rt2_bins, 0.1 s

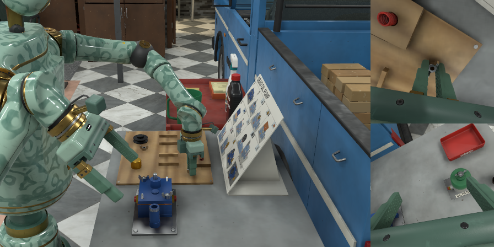R 352 -431 345, 68 -2 -73, -15 -98 -12, 110. L 510 154 17, 1 1 -100, 27 -96 -1, 13. Base. Camera 438 -1152 763, 3 91 -40, 100 -3 1

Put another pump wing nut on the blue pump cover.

0 128 128 128 128 128 128 0 128 128 140 128 127 132 255 128 128 128
